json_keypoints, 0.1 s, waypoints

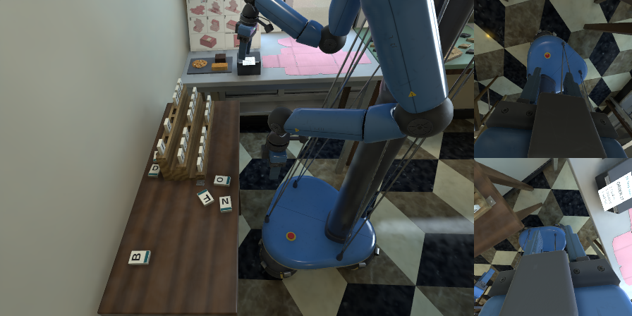R 458 -190 998, 17 1 -98, 7 -100 0, 44. L 187 205 804, 7 -1 -100, 49 -87 4, 44. Base. Camera 27 763 1489, 32 -60 -73, -91 -42 -5
{"right": {"points": [437.3, -191.5, 1116.5, 456.0, -158.0, 998.5, 460.2, -221.5, 998.3]}, "left": {"points": [178.7, 205.9, 923.9, 202.6, 177.0, 805.5, 171.6, 232.6, 802.8]}, "base": [0.0, 0.0, 0.000]}

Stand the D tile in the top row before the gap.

{"right": {"points": [437.0, -190.7, 1116.7, 455.7, -157.2, 998.6, 460.0, -220.8, 998.4]}, "left": {"points": [177.2, 205.6, 923.3, 202.1, 177.3, 805.0, 171.1, 232.9, 802.4]}, "base": [7.1, 28.8, 0.071]}
